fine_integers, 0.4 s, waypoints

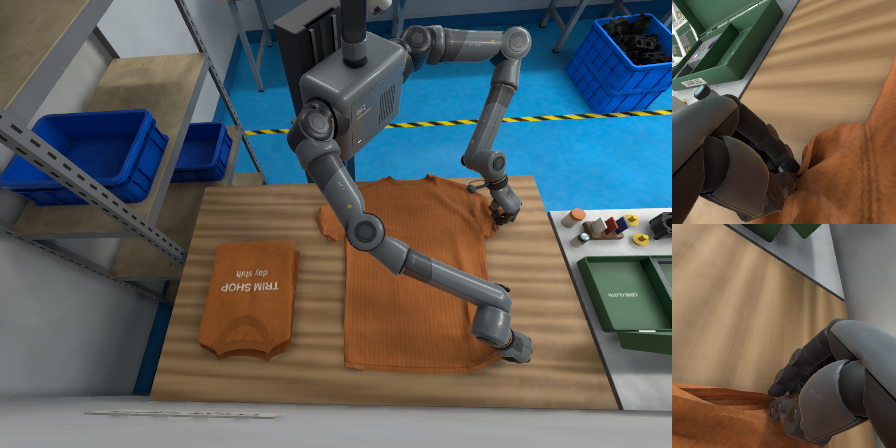R 775 -222 21, -3 -1 -100, 91 41 -3, 0, tips 17 44 121, 24 58 125, 6 55 124, -13 50 121. L 563 132 16, 5 -1 -100, -100 1 -5, 0, tips 18 -46 120, 25 -59 125, 6 -55 124, -13 -51 121. Base. Camera 565 -567 957, -38 30 -87, 73 68 -8
77472,-22179,2119,-16952,-26258,438,0,1749,4434,12106,2447,5803,12522,560,5543,12427,-1285,5028,12120,56307,13248,1603,-21968,22117,-666,0,1777,-4593,12042,2455,-5893,12539,560,-5546,12393,-1288,-5061,12129,0,0,0

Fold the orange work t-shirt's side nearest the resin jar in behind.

77500,-22249,2759,-16835,-26332,442,0,2285,7558,10184,2251,3237,11304,560,4383,11803,-1299,5083,12118,55920,13071,3047,-22303,21861,-232,0,2281,-7514,10299,2258,-3211,11299,560,-4499,11864,-1294,-5024,12125,-1,0,1
